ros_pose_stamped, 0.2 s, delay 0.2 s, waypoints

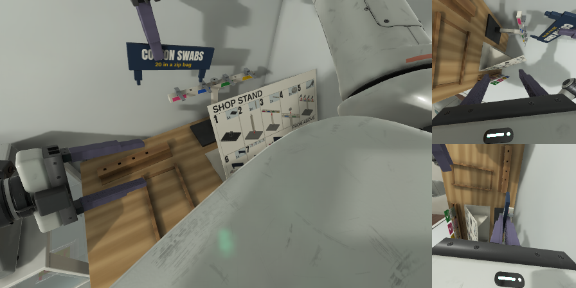R 538 -278 385, 9 -11 -99, 94 -32 12, 7. L 394 -94 251, -11 -92 -37, 24 -39 89, 85. Base. Head -46 50. Camera 124 -55 574, 45 -46 -76, -72 -70 0
right_pose: {position: {x: 0.5385, y: -0.2775, z: 0.3848}, orientation: {x: 0.813, y: 0.578, z: 0.002, w: 0.071}}
right_gripper: {position: 0.0070}
left_pose: {position: {x: 0.3942, y: -0.0943, z: 0.2510}, orientation: {x: 0.826, y: 0.071, z: -0.112, w: 0.548}}
left_gripper: {position: 0.0850}
base: {forward: 0.0000, left: 0.0000, turn_left: 0.000}
head: {pan: -0.797, tilt: 0.867}

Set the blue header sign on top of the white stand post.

right_pose: {position: {x: 0.5499, y: -0.3720, z: 0.3590}, orientation: {x: 0.796, y: 0.590, z: -0.092, w: 0.093}}
right_gripper: {position: 0.0000}
left_pose: {position: {x: 0.3944, y: -0.0944, z: 0.2510}, orientation: {x: 0.825, y: 0.073, z: -0.113, w: 0.549}}
base: {forward: 0.0002, left: 0.0001, turn_left: 0.000}
